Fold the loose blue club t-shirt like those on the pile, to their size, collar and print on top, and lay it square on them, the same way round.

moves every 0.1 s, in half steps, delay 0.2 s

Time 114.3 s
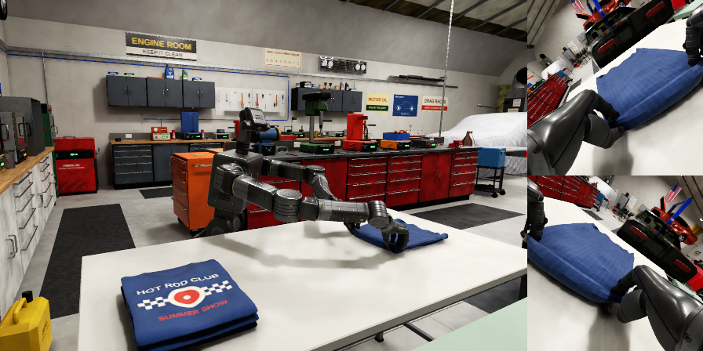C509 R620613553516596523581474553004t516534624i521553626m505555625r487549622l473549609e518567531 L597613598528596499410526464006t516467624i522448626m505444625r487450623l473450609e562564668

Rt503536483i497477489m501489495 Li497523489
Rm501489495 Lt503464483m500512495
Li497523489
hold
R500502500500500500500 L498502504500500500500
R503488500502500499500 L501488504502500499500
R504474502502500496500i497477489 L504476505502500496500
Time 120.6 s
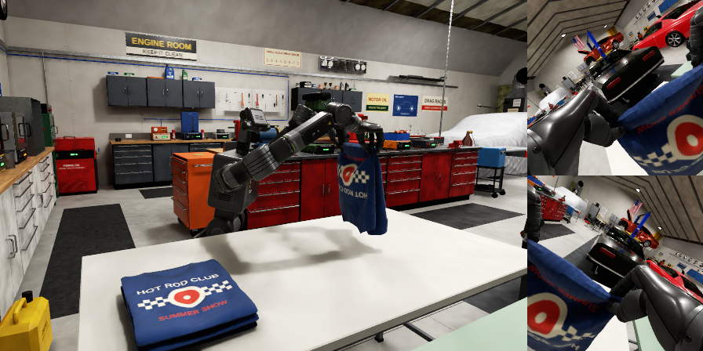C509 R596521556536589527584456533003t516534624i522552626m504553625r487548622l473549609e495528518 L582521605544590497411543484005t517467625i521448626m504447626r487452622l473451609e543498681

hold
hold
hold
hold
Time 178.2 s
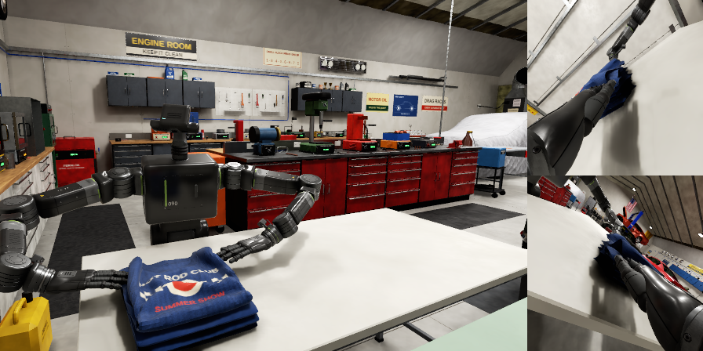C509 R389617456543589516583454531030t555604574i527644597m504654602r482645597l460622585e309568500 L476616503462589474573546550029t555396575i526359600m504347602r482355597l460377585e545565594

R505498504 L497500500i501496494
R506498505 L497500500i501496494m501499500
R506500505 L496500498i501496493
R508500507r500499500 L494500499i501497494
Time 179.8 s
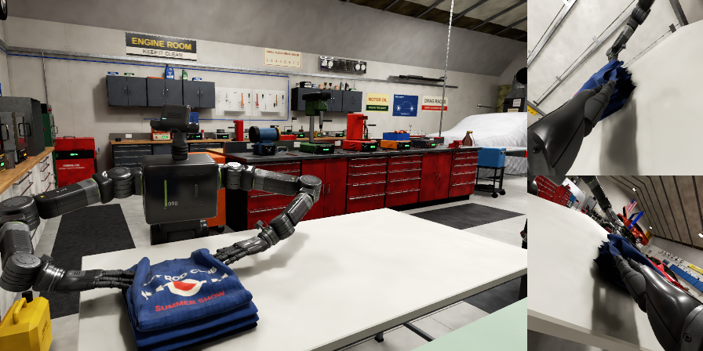C509 R394618459543589516583454531029t555604574i527644597m504653602r482643600l460622585e309568499 L474616502462589474573546550028t555396575i526359600m504349605r482355597l460377585e544565591

Rr500503495 Lm500501502
Rr500503494 Li501496495m500500502
Rm500500499r500504493 Li501496494m500502504
Rm500499500r500503495 Li501496494
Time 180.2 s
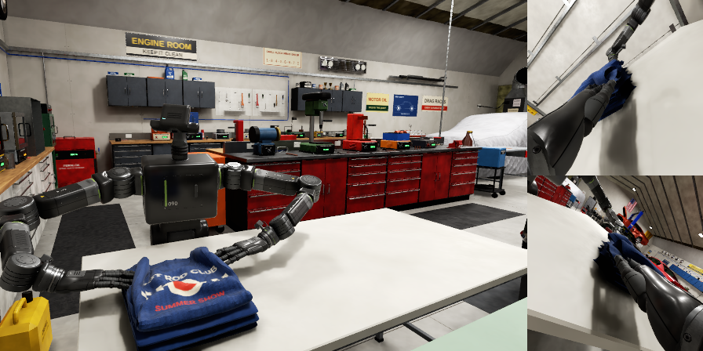C509 R394618459543589516583454531030t555604574i527644597m504654601r483644600l460622585e309568499 L474616502462589474573546550030t555396575i526358599m504345598r482355597l460377585e544565591

Rr500501498 Li500498497
Li500499498m500501501
hold
Li500499498
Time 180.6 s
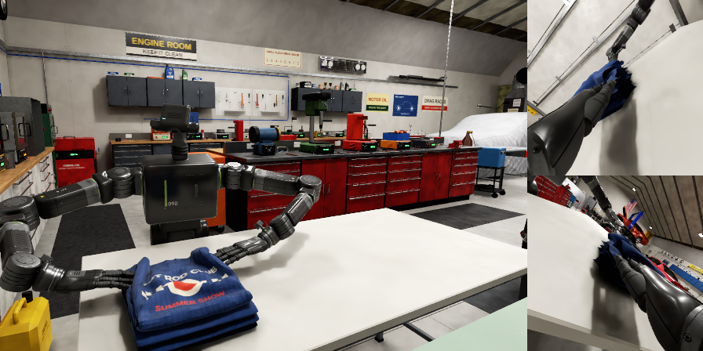C509 R394618458543589516583454531030t555604574i527644597m504653602r483644599l460622585e309568499 L474616502462589474573546550030t555396575i527357598m504346602r482355597l460377585e544565591

Rr499503496
Rr499503495
Rr499504495
Rr500503496
Rr500502497 Li501497495
Li501496495
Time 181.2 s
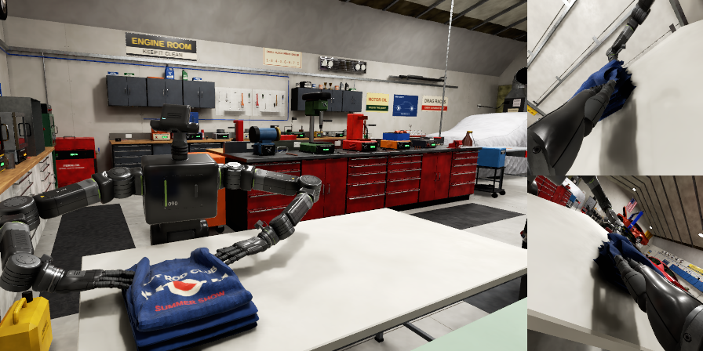C509 R394618458543589516583454531030t555604574i527644597m504653601r482645598l460622585e309568499 L474616502462589474573546550029t555396575i526359600m504347602r482355597l460377585e544565591

Rr500501498 Li501497495
Li500498497
hold
Rr499503496 Li500499498
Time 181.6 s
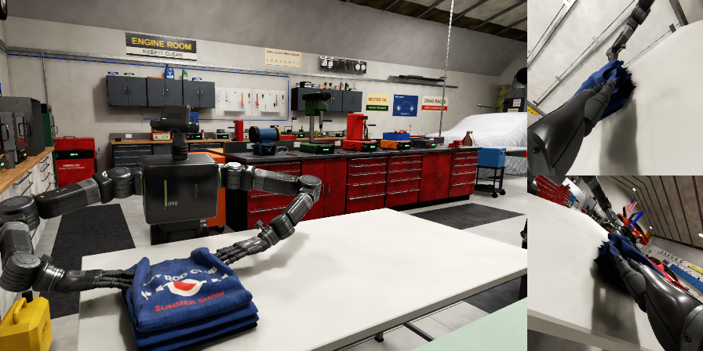C509 R394618458543589516583454531029t555604574i527644597m504653602r483643600l460622585e309568499 L474616502462589474573546550030t555396575i527357598m504347602r482355597l460377585e544565591

Rr499504495
Rr499504494
Rr500503496
Rr500502498 Li501497496
Rr500501498 Li501496495
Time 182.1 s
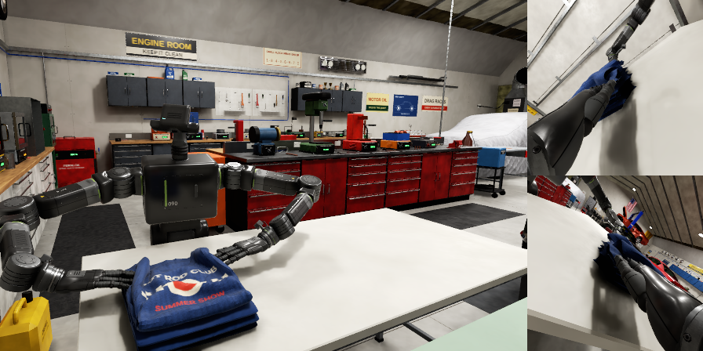C509 R394618458543589516583454531029t555604574i527644597m504653602r482644598l460622585e309568499 L474616502462589474573546550029t555396575i526359600m504347602r482355597l460377585e544565591

Li501496494
Li500497496
Rr500499500 Li500498498
Rr500500501 Li500499498
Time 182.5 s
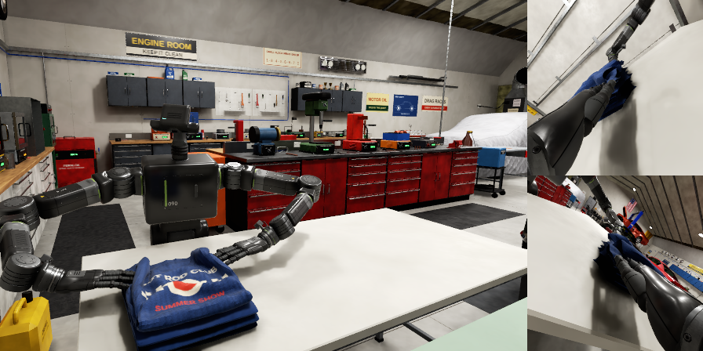C509 R394618459543589516583454531029t555604574i527644597m504653602r482645597l460622585e309568499 L474616502462589474573546550030t555396575i527357598m504347602r482355597l460377585e544565591

hold
hold
Rr500500499 Li500500501
Rr500499500 Li500500501
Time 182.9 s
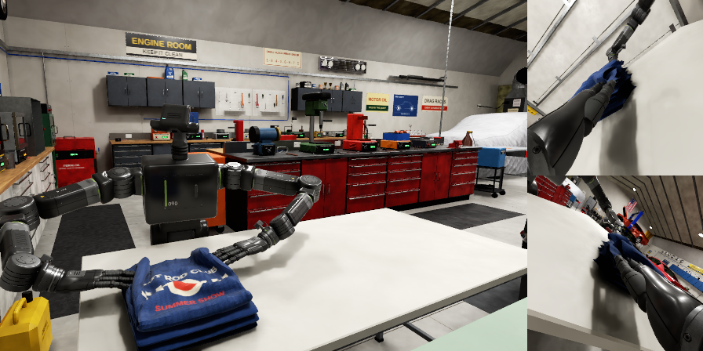C509 R394618459543589516583454531029t555604574i527644597m504653602r482646597l460622585e309568499 L474616502462589474573546550030t555396575i527356596m504347602r482355597l460377585e544565591

hold
Rr500499500 Li500500499
Rr500499500 Li500499498
Rr500504494
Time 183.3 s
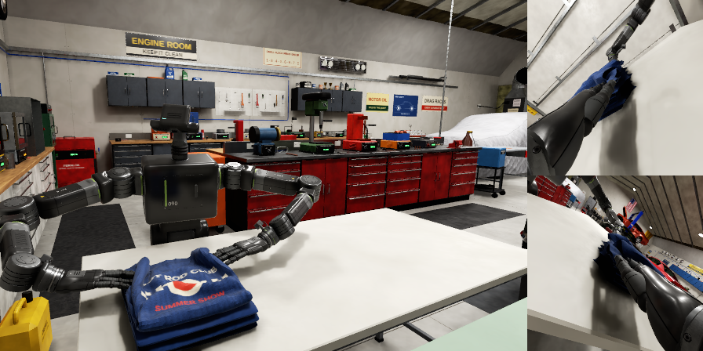C509 R394618458543589516583454531029t555604574i527644597m504653602r483642601l460622585e309568499 L474616502462589474573546550030t555396575i527356597m504347602r482355597l460377585e544565591

Rr500505492 Li500499498
Rr499506491
Rr500500499
hold
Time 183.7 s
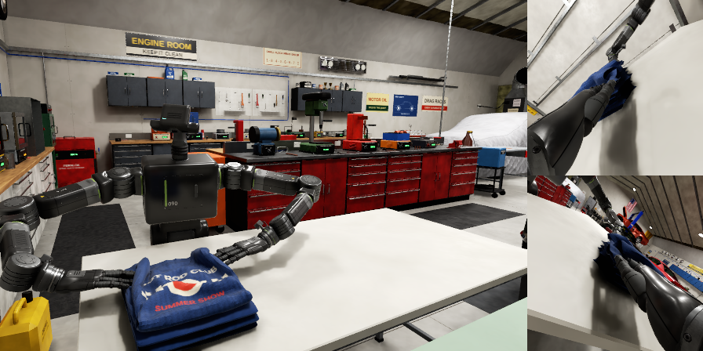C509 R394618458543589516583454531029t555604574i527644597m504653602r483643600l460623585e309568499 L474616502462589474573546550029t555396575i526358599m504347602r482355597l460377585e544565591

hold
Rr500504495
Rr499505493
Rr499506492
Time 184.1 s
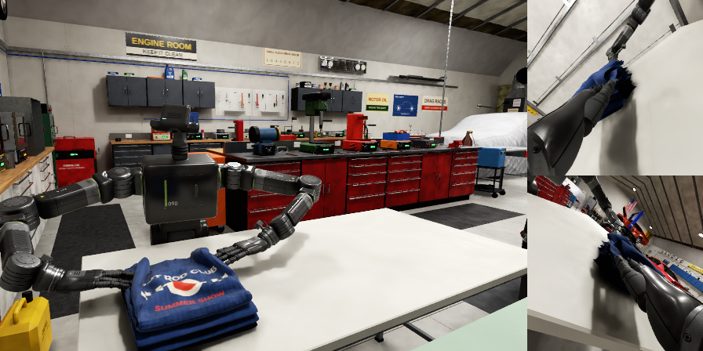C509 R394618459543589516583454531029t555604574i527644597m504653602r483641603l460623585e309568499 L474616502462589474573546550029t555396575i526359600m504347602r482355597l460377585e544565591

Rr499504494
Rr500499500
Rr500499500
Rr500499500
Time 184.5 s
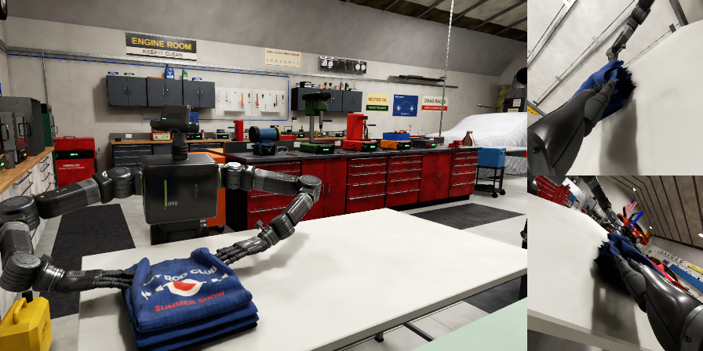C509 R394618459543589516583454531029t555604574i527644597m504653602r482643601l460623585e309568499 L474616502462589474573546550029t555396575i526359600m504347602r482355597l460377585e544565591

Rr500505494
Rr500506492
Rr500506491
Rr500503495
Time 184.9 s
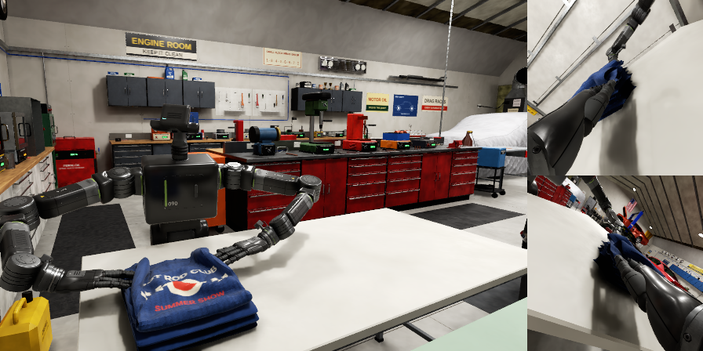C509 R394618459543589516583454531029t555604574i527644597m504653602r483641602l460623585e309568499 L474616502462589474573546550029t555396575i526359600m504347602r482355597l460377585e544565591

Rr500499500
hold
Rr500499500
Rr499505494
Rr499506492
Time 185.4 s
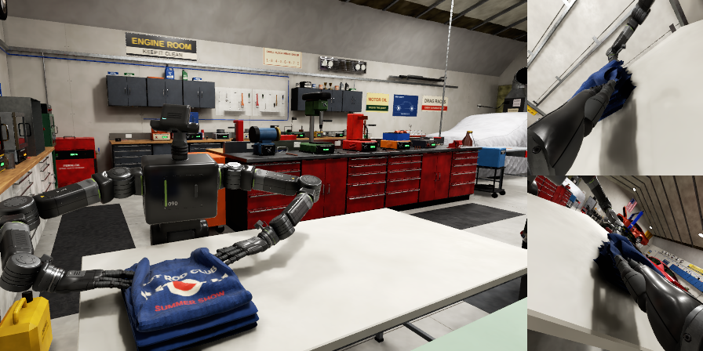C509 R394618459543589516583454531029t555604574i527644597m504653602r483641603l460623585e309568499 L474616502462589474573546550029t555396575i526359600m504347602r482355597l460377585e544565591

Rr499506491
Rr500500499
hold
R500496503 L500496503
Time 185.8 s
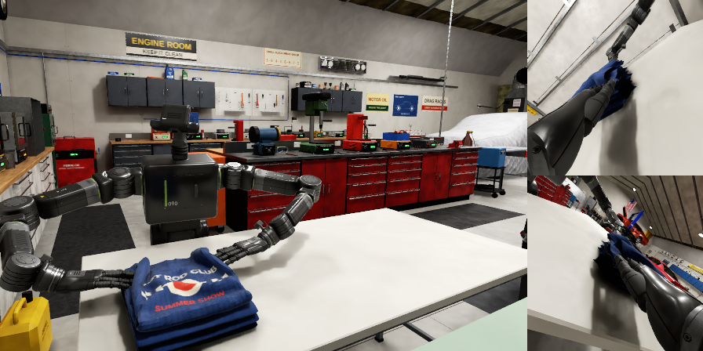C509 R394618458543589516583454531029t555604574i527644597m504653602r483643600l460623585e309568499 L474616502462589474573546550029t555396575i526359600m504347602r482355597l460377585e544565591

R499492506r500504495 L498492504
R498490507r499506493 L498490507
R496490508 L496492508
R497492510r500503495 L497494510
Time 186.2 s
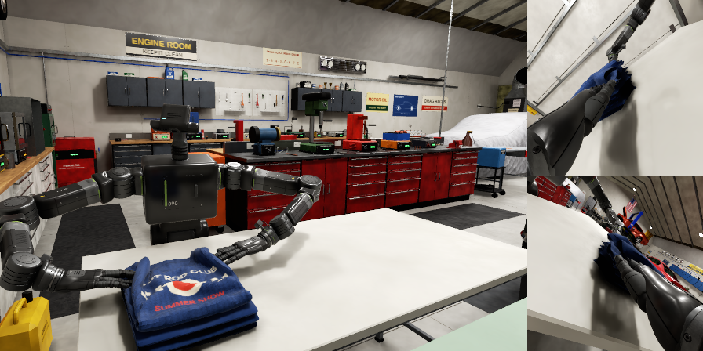C509 R393617459543589516583454531029t555604574i527644597m504653602r483641603l460623585e308568500 L473616502462589474573546550029t555396575i526359600m504347602r482355597l460377585e545565591

R497494510r500499500 L496496511e501492502
R496496511r500499500 L494496512e502490503
R493498515r500499500 L493496515
R493498518r500504495 L495496516
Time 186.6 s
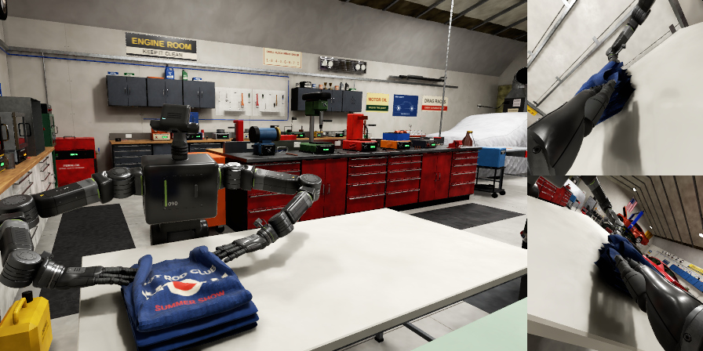C509 R393616460543589516583454531029t555604574i527644597m504653602r483643601l460623585e307568501 L473615503462589474573546550029t555396575i526359600m504347602r482355597l460377585e545564592

R491496519 L493496518
R490496520 L491496519
R490496520 L491498522
R488498521 L491498524
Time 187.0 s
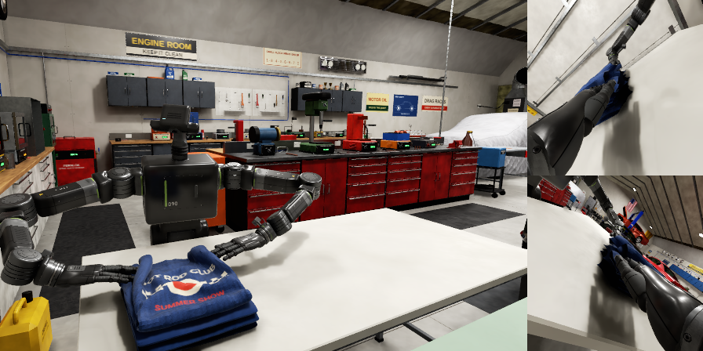C509 R391616463543589516583454531029t555604574i527644597m504653602r483641602l460623585e305567503 L471614506462589474573546550029t555396575i526359600m504347602r482355597l460377585e545563594

R488498521 L491496524
R488498524 L489496526
R486498525 L489498526
R490498520 L493498520
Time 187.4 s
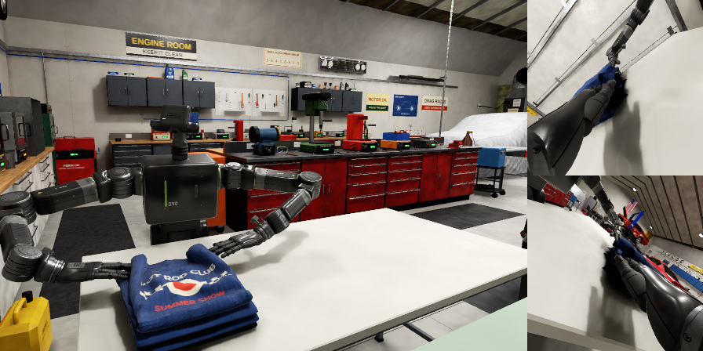C509 R389616468543589516583454531029t555604574i527644597m504653602r483642602l460623585e301565507 L469614511462589474573546550029t555396575i526359600m504347602r482355597l460377585e546562597

R496498511 L496498511
hold
hold
hold
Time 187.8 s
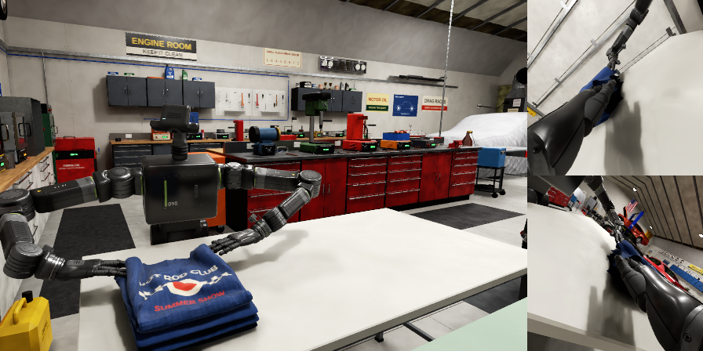C509 R387616471543589516583454531029t555604574i527644597m504653602r483642602l460623585e299565508 L468614514462589474573546550029t555396575i526359600m504347602r482355597l460377585e546562599

hold
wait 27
R500496503 L500498503
R497496512 L496498511
R491496522 L493498520
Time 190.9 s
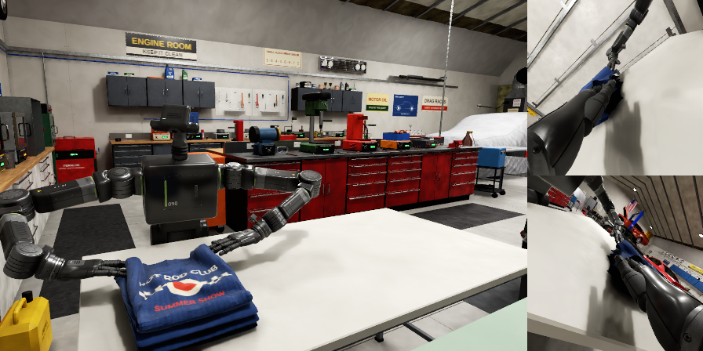C509 R387616471543589516583454531029t555604574i527644597m504653602r483642602l460623585e299565508 L468614514462589474573546550029t555396575i526359600m504347602r482355597l460377585e546562599

R489498526 L491496524
R489496526 L491496524
R489496523 L492496523e501490512
R488494521 L492496523e501490512
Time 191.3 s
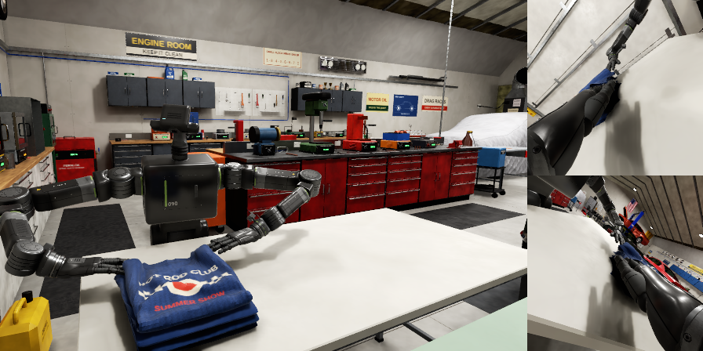C509 R385616474543589516583454531029t555604574i527644597m504653602r483642602l460623585e297564511 L466614518462589474573546550029t555396575i526359600m504347602r482355597l460377585e546561601

R487494520 L493494520e501492512
R487494517 L493494520e500494510
R489494516 L494494519
R488492514 L494494519
